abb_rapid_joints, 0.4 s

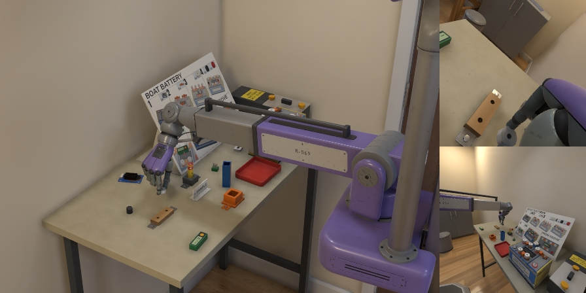R joints 10 84 189 37 -88 -98, 702 -1 71, 1 0 -100, 8 100 0, 3, tips 15 29 122, 16 63 122, 7 32 70, -8 29 64, -17 31 57. Torso joints 697. Base. Camera -220 1504 1245, 37 -78 -50, -90 -44 0
MoveAbsJ [9.8,83.6,189.0,36.9,-87.6,-98.2], vmax, fine, tool0;
g_MoveTo 3.1;
Set_thumb [15.1,29.5,122.0];
Set_index [15.9,62.9,122.4];
Set_middle [7.1,32.4,70.4];
Set_ring [-7.7,28.9,64.2];
Set_little [-17.0,31.0,56.7];
Set_torso [696.8];
Set_base [0.0,0.0,0.0];

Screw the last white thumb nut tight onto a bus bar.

MoveAbsJ [18.6,86.0,141.8,36.0,-94.1,-102.4], vmax, fine, tool0;
g_MoveTo 0.0;
Set_thumb [17.0,44.8,116.9];
Set_index [17.4,50.5,119.6];
Set_middle [7.0,32.6,69.9];
Set_ring [-7.9,29.3,62.4];
Set_little [-16.0,30.2,57.9];
